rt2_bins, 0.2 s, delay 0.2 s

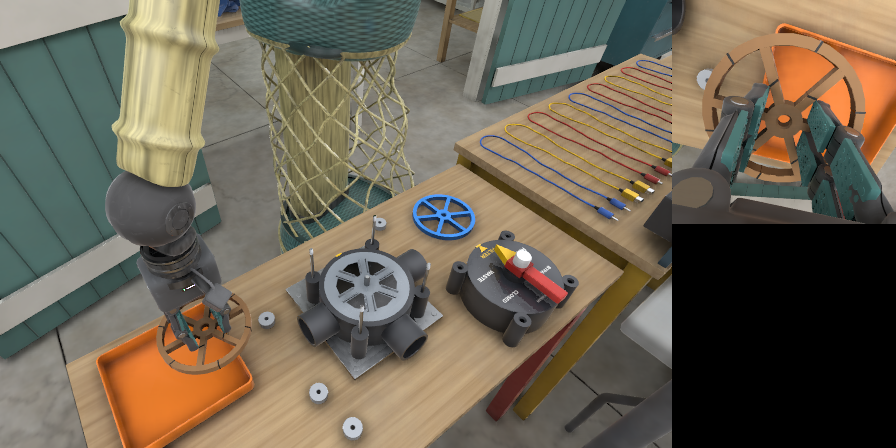R 396 -850 119, 0 0 -100, -26 -97 0, 37. Camera 749 -975 645, -45 55 -71, 77 63 0

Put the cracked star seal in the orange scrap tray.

0 121 113 113 129 128 128 184
